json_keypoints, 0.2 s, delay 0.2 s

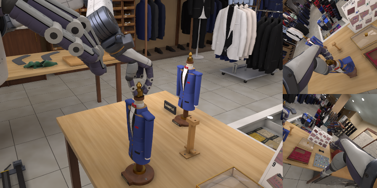R 449 -432 1366, 32 11 -94, 89 32 34, 96, tips 15 -12 123, 21 106 124, 4 106 125, -13 107 122, -28 104 102. L 552 7 1173, 0 0 -100, -84 -55 0, 17, tips 16 -31 124, 23 -62 125, 6 -64 125, -10 -40 64, -21 -39 57. Camera 551 -670 1458, 1 92 -40, 100 -1 0
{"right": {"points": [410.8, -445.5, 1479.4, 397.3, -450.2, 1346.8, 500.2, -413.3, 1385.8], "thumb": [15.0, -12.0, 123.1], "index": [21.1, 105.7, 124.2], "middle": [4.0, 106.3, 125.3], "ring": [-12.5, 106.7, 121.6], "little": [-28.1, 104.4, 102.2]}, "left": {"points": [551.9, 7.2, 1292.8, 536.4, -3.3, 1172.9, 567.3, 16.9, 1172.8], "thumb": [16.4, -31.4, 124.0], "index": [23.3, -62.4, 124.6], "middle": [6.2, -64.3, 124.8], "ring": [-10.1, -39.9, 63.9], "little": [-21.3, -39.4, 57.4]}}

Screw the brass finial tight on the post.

{"right": {"points": [410.8, -444.7, 1479.7, 397.3, -449.5, 1347.1, 500.1, -412.7, 1386.1], "thumb": [14.9, -12.0, 123.1]}, "left": {"points": [551.9, 8.7, 1293.3, 541.2, 11.1, 1173.3, 561.4, 5.5, 1173.3], "thumb": [15.9, -40.3, 121.0], "index": [23.2, -58.5, 123.5], "middle": [6.2, -59.7, 122.5], "ring": [-10.0, -39.8, 59.5], "little": [-20.5, -39.9, 53.9]}}
